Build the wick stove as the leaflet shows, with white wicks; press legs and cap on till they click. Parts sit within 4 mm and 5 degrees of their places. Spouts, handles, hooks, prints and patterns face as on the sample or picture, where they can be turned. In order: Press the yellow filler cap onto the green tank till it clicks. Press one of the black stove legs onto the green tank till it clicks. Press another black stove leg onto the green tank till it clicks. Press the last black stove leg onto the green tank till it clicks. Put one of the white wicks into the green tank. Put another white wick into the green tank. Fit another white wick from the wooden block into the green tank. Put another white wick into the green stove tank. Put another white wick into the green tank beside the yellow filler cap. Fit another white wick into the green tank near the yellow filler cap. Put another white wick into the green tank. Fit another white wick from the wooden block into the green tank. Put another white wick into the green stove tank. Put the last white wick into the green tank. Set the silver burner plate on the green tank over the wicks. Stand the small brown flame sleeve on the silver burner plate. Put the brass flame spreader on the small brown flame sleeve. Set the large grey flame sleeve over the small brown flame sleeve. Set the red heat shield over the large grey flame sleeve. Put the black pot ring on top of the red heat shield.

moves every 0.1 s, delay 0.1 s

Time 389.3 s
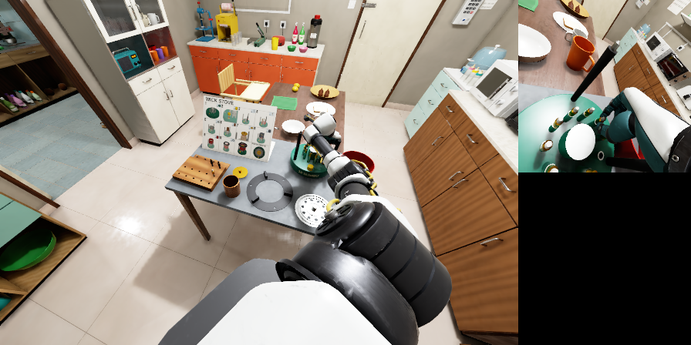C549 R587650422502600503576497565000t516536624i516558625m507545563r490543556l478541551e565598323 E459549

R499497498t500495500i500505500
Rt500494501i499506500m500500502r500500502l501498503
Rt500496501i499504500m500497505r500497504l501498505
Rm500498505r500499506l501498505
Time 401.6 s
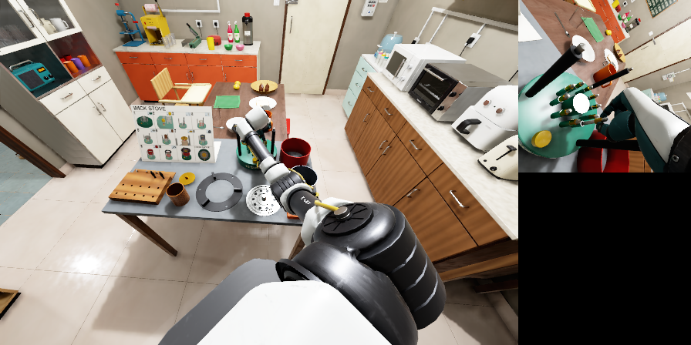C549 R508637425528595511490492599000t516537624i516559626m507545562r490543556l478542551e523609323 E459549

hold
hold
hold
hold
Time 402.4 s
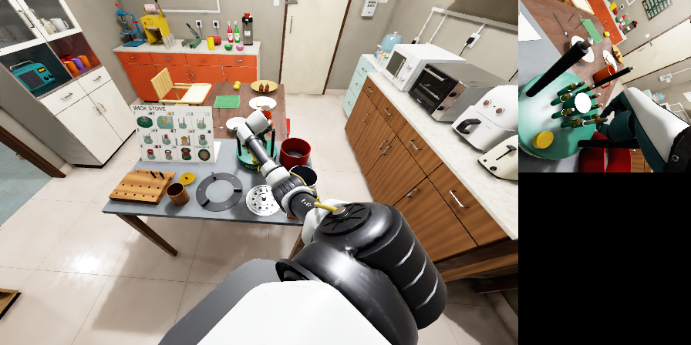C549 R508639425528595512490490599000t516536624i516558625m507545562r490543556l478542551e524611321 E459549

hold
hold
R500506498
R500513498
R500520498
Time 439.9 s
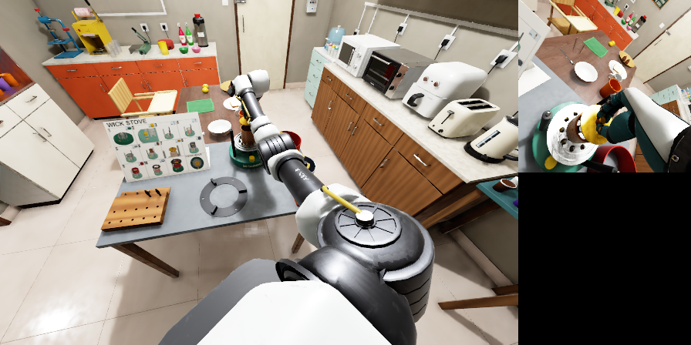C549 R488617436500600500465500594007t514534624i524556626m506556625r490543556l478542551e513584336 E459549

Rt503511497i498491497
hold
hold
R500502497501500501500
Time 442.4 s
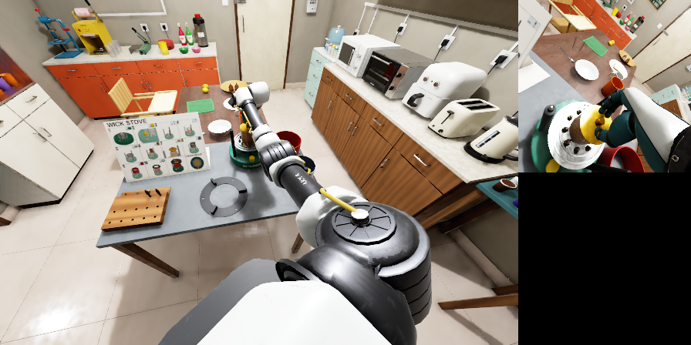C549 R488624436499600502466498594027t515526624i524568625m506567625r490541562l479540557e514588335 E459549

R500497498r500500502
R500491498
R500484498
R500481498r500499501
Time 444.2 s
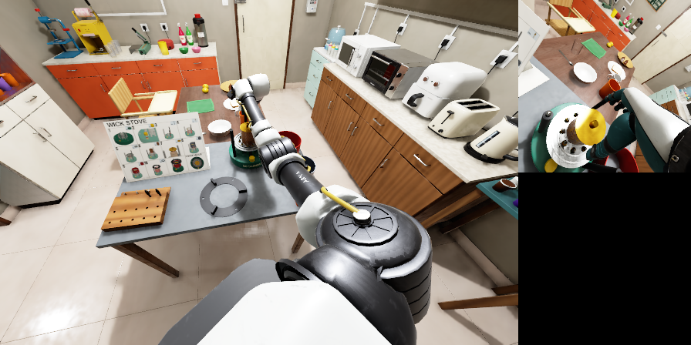C549 R488617436499600502466498594096t515489623i521605624m504606625r488599623l471596606e514586336 E459549

Rt500501500i500499500m500498500r500504498
R501491497500501500500t500518501i500484501m500487500r500490499l501491504
R502481496500502500500l500488504
R506475489502504500500t500515501i500486500m500488500r500488500l500488503
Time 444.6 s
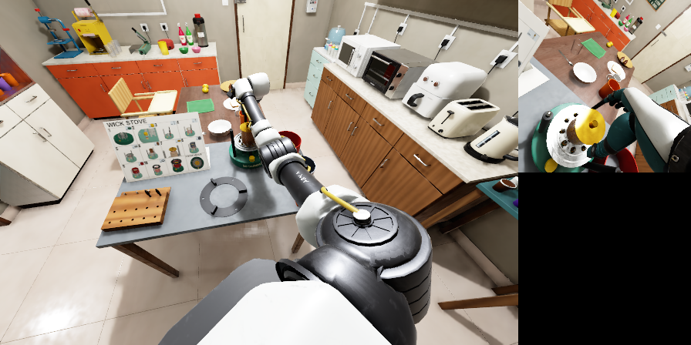C549 R488615436499600502467498594085t515498624i521596625m504599625r488599621l473595607e514586336 E459549

R511476478503507500500t500514500i500488500m500488500r500487500l500488501
R516486470504511500500t500514500i500487500m500488500r500487500l499493499
R516497469505515501500t500513500i500487500m500488500r500488500
R518508467505517500500t500510500i500488500m500488500r500488500l500493499
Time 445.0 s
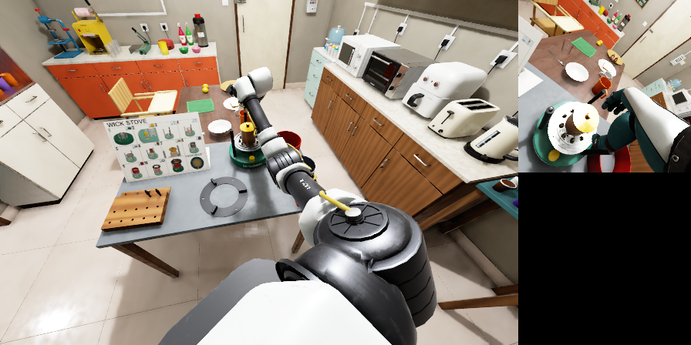C549 R493608427499600507478493597051t515516624i521580625m504584625r488583621l473579610e520594333 E459549

R521513462505517500500t500509500i500488500m500488500r500488500l500489500
R525516459506517500500t500509500i500489500m500488500r500488500l500488500
R528516459506517500500t500509500i500495500m500488500r500488500l500495500
R531517461505517500500t500502500i500495500m500495500r500495500l500495500
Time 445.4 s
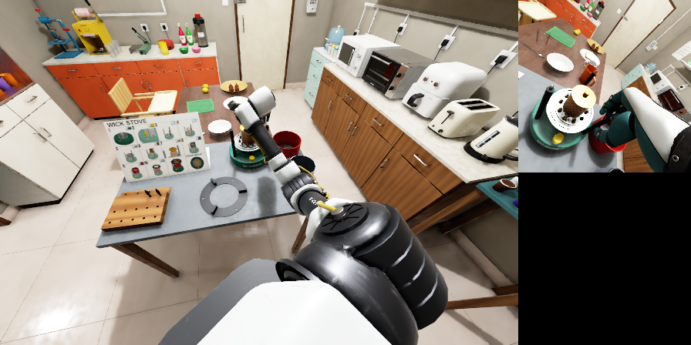C549 R502614413502599516502484599026t515527624i521565625m504569625r488569621l472568609e532610322 E459549

R533517464505517500500t500503500m500495500r500495500
R536517467505517500500i500498500m500499500r500498500
R538517470506517500500t500507498i500497499m500498499
R538516473506517500500t500501500i500499500m500499500
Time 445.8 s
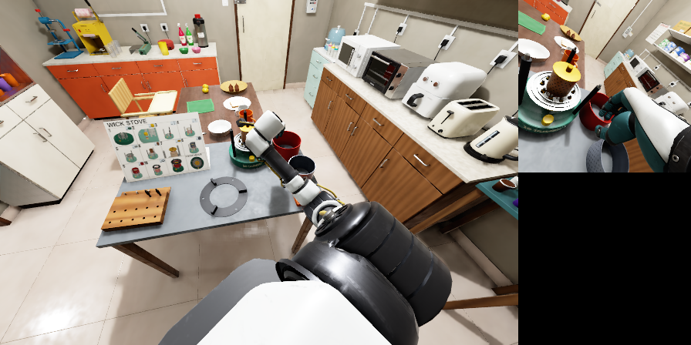C549 R516621399506597523526477594017t515530624i521562625m504563625r488563622l472564609e549617311 E459549

R538516477505517500500t500505499i500497500m500498500
R534515481505517500500t500499500i500501500m500501500
R528516485506518500500t500505499i500497499m500499499
R524520487505516499500t500498501i500502500m500500501
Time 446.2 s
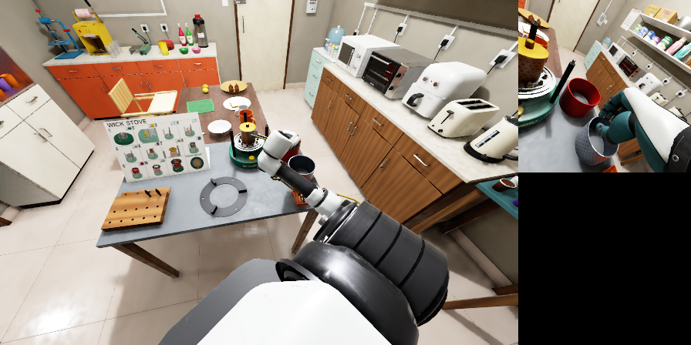C549 R531628391512595529547469583013t515534623i521560625m504562625r488562622l472564609e565616302 E459549

R522526488503511499500m500499501
R519531489502507500500i500502501
R516536491502505500500
R509534494502504500500
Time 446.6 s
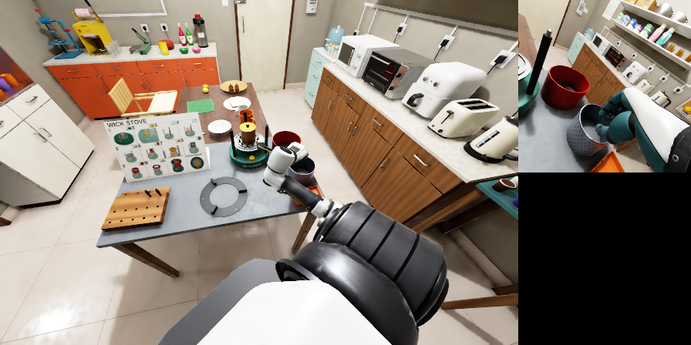C549 R540640386516594531559465573014t515533624i521562625m504562626r488562622l472564609e570618295 E459549

R504530497501503500500
R500520499
R499509500500501499500
hold
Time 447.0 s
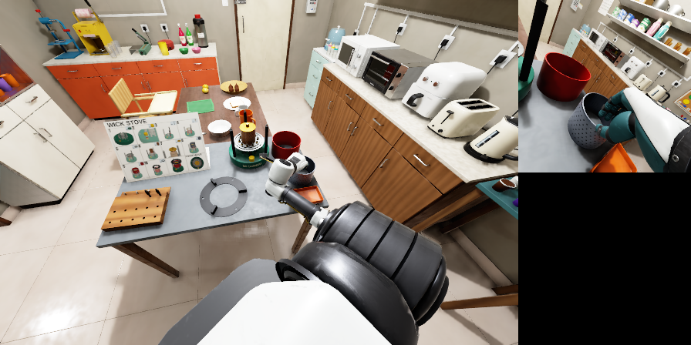C549 R542651385518593532561464570014t515532624i521562626m504561626r488562622l472564609e568622289 E459549

hold
R499498499
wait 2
R498498500
R498499501
hold
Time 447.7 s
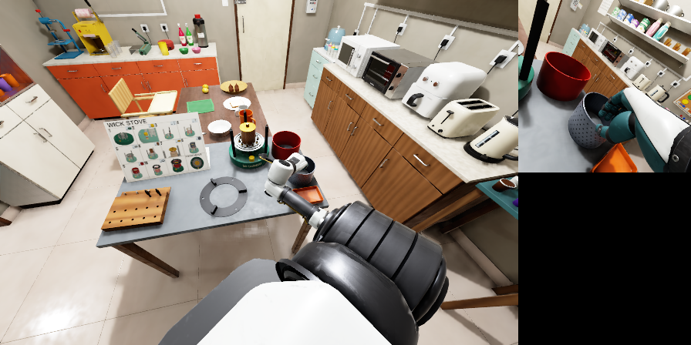C549 R542651386518593532562464570014t515532624i521562626m504561626r488562622l472564609e566623289 E459549

hold
hold
R500505499
R500513499500500501500t500505500i500494500m500494500r500495500l500495500
R500515499
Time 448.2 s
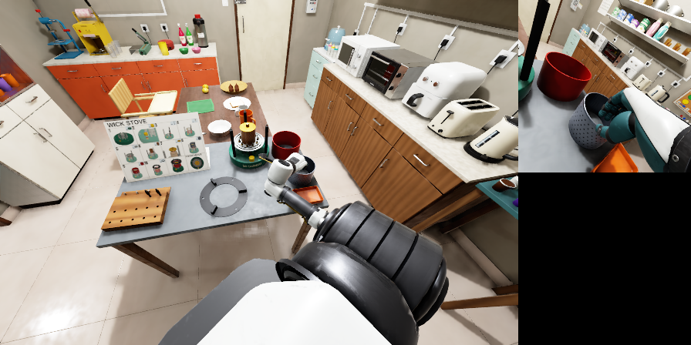C549 R542652386518593532562464570014t515532624i521562626m504561626r488562622l472564609e566623289 E459549

R499512499t500505500i500494500m500494500r500495500l500494500
R499506500t500505500i500494500m500494500r500495500l501494500
R499502500t500505500i500496500m500495500r500495500l501494500
Rt500502499m500498499r500494500l500494500
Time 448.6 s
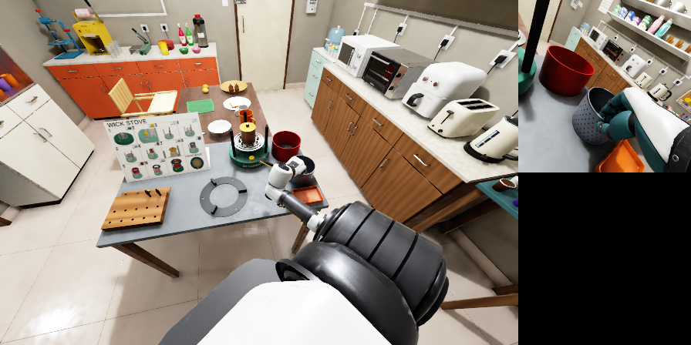C549 R542657386518593532562464570002t515538625i521556626m504554626r488557622l472558609e565624287 E459549

Rt501513495i499491496m500497498r500498499l500494500
Rt502525488i499485493m500494496r500496498l500496500
Rt504535481i498481490m501492495r501495498l500498500
Rt504533482r501496498
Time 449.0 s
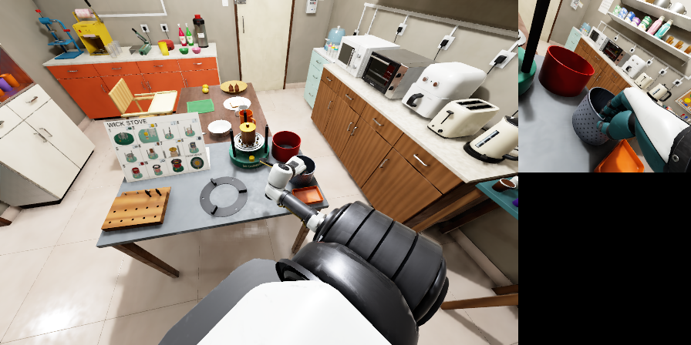C549 R542657386518593532562464570000t516539624i521553626m504551625r487553622l472552610e565624287 E459549

Rt503533483i497480491l499498500
Rr500496498
R498495500501499501500
R498485500501498501500t503531483i498479490m500492496
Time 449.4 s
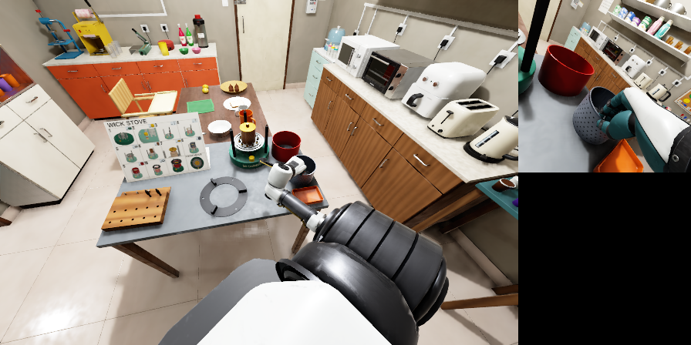C549 R542657386519593531561464570000t517541624i522554626m505551624r488553621l473551610e564624287 E459549

R499471500501497501500
R499459499501495500500
R499452499500494500500
R498451498500494500500t502530484i499477489l501500499
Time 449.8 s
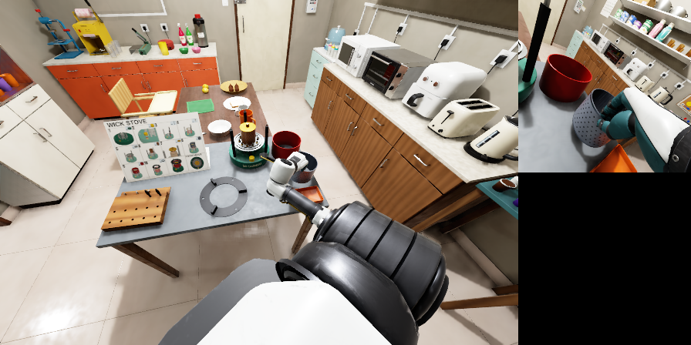C549 R542647386516593533559464573000t517542623i520555626m505551624r487552621l472550610e571620290 E459549

R494453499500495500500
R489455499500495499500
R483455498500493499500
R477457497500489500500
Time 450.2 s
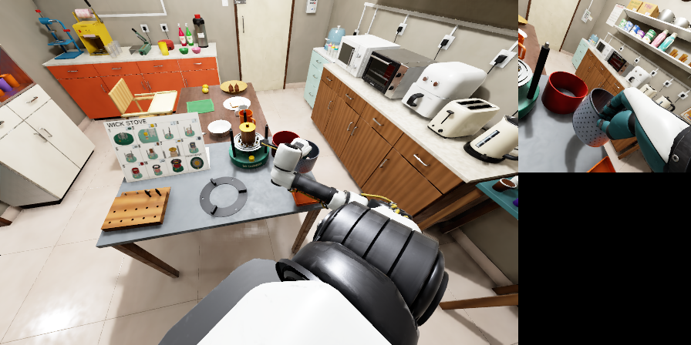C549 R540629386513593534553464577000t517542623i522554626m505551624r487552621l473549609e581606299 E459549

R471460497500486500500
R465463496500483500500
R461467497500483500500
R459471498501483500500
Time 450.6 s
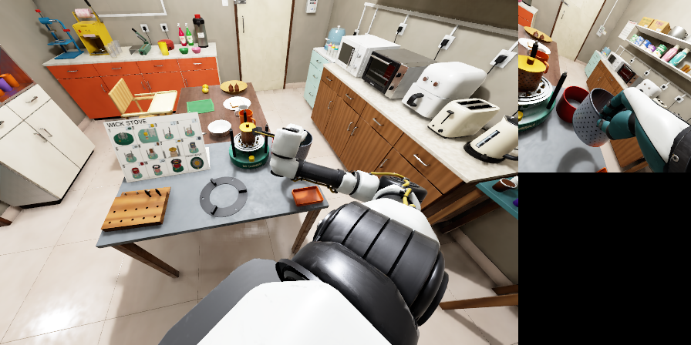C549 R529613385507593535538465586000t517542623i522554626m505551624r487552621l473550609e586593308 E459549

R457474500501484500500t501530484i497478489m499493496
R458472505501483499500
R459470512500482499500
R465469521501481500500
